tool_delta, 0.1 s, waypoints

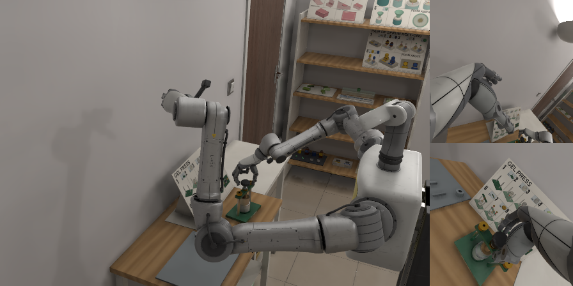R 174 1078 1775, 2 100 0, -99 2 10, 53, tips 13 17 134, 26 85 136, 7 85 136, -10 44 69. L -63 485 1258, 39 45 80, 85 16 -50, 104, tips 9 10 133, 25 -112 135, 7 -113 135, -11 -113 131. Base. Camera 1252, 1 44 90, 100 -3 0

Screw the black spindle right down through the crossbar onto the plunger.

R499501498499500458501t500500500i499499500m500500500r500499502 L500500500500500500500 B500500500
